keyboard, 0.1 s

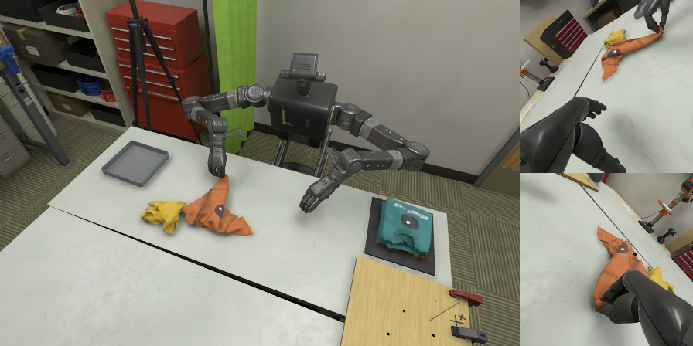R -145 994 918, 0 100 0, 2 0 -100, 0, tips 15 42 125, 19 55 126, 5 48 126, -13 47 122, -27 49 110. L 240 935 727, 0 100 1, 90 0 43, 96, tips 14 12 123, 22 -106 124, 4 -106 125, -12 -104 122, -27 -101 104. Base. Camera 1026, 2 73 68, 100 -2 0

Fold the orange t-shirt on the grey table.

L> a11 r1 s4 q2 x18 thumb 0 -4 0 index 0 4 0 middle 0 4 0 ring 0 2 0
